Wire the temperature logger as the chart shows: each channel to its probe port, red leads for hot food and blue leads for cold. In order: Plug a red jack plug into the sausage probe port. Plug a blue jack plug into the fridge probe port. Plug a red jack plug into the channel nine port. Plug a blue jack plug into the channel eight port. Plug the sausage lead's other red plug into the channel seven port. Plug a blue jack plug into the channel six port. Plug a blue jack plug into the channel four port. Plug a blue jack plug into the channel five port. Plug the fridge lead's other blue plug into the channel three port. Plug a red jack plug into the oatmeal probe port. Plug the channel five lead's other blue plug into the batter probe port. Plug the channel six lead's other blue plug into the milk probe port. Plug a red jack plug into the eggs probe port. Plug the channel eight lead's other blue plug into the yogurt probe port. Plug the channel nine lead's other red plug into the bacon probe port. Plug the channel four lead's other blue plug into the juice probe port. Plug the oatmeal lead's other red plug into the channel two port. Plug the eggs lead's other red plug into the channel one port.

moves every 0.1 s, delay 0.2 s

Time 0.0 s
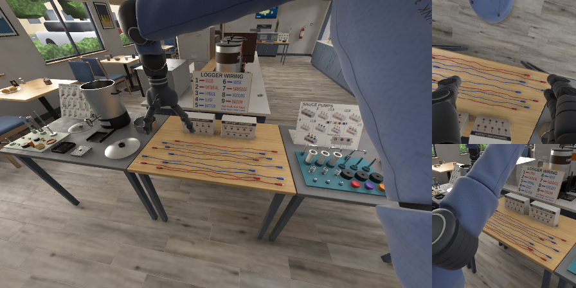C540 R451588381500600499400500501152t500408677i515590678m485590678e553477349

R499499499
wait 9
B501503499
B502510497
B505519495
B507529492
B509538490
B512546487
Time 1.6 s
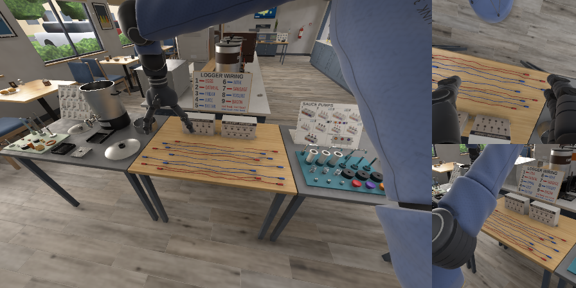C539 R450588381500600499400500501152t500408677i515590678m485590678e551477350

B514553485
B515559484
B516563483
B516565483
B516566483
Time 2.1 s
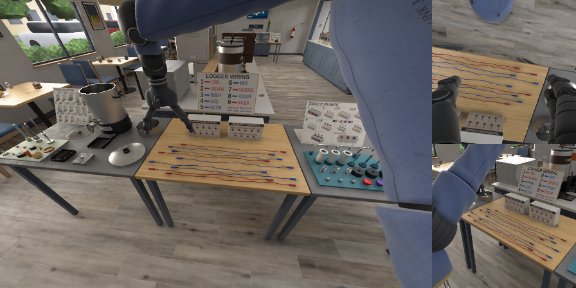C540 R450588381500600499400500501152t500408677i515590678m485590678e551477349

B517566482
B517564482
B515559484
B513554486
B512548487
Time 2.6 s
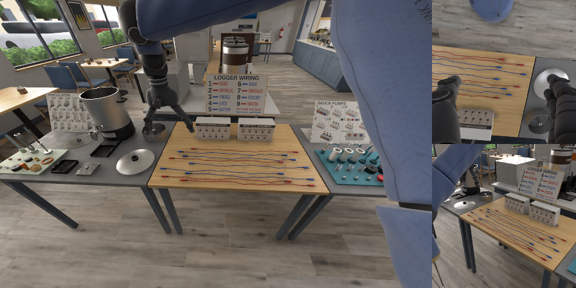C540 R451588381501600499400501501152t500408677i515590678m485590678e553477349

B510540489
B508531492
B505522494
B503512497
hold
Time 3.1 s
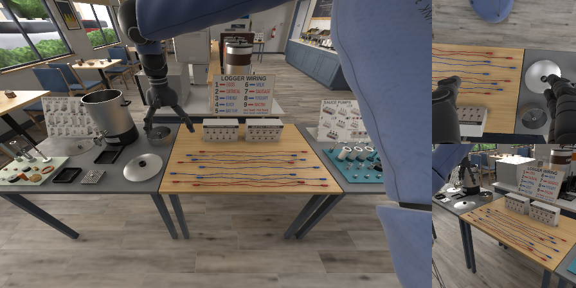C540 R451588381501600499400501501152t500408677i515590678m485590678e554477349

hold
hold
hold
hold
R509502502t500504500i500496500m500496500
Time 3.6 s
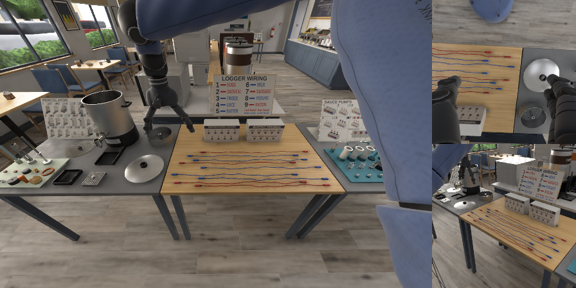C540 R451588381500600499400500501152t500408677i515590678m485590678e552477349

R523505505t500512500i500488500m500488500
R539508510
R550510513t500510499i500490499m500490499e541506502
R556512515t500507499i500490499m500490499e546506499
R559513515t500506500i500489500m500489500e548507498
